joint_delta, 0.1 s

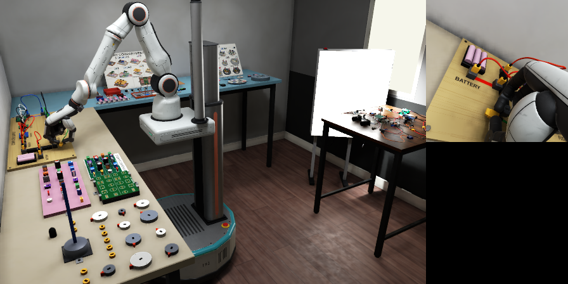R joints -4 13 132 77 -16 -55, 592 1 888, 6 -4 -100, 96 -26 6, 1, tips 25 49 154, 26 80 156, 9 63 89, -14 60 80, -31 59 73. Torso joints 529. Base. Camera 620 1661 1516, -41 -82 -39, -89 45 -2

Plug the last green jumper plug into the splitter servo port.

R504468540283503644499t501507497i501495498m500501499r500501499l501500500 B500500500
